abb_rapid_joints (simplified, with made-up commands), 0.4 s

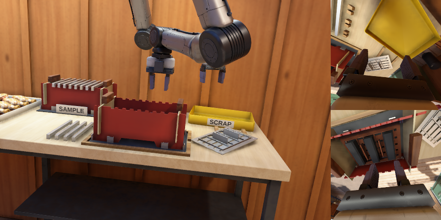R joints 26 16 -102 118 23 -96 39, 127 10 1050, 0 0 -100, 91 -41 0, 40. L joints 15 26 -36 98 29 -95 126, 431 204 1050, 1 0 -100, 100 0 1, 81. Torso joints 692. Base. Camera -150 -961 1219, 29 92 -25, 96 -28 7
T_ROB_R: MoveAbsJ [26.2,16.2,-101.8,117.8,22.7,-96.1,39.0], v10, fine, tool0;
T_ROB_R: g_MoveTo 40.5;
T_ROB_L: MoveAbsJ [15.0,25.7,-35.8,97.7,29.2,-94.7,125.6], v10, fine, tool0;
T_ROB_L: g_MoveTo 81.3;
Set_torso [691.8];
Set_base [0.0,0.0,0.0];

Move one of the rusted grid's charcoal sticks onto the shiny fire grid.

T_ROB_R: MoveAbsJ [26.2,16.1,-101.8,117.8,22.7,-96.1,39.0], v60, fine, tool0;
T_ROB_L: MoveAbsJ [14.9,25.8,-35.8,97.8,29.2,-94.7,125.6], v50, fine, tool0;
Set_base [21.8,-8.8,1.2];
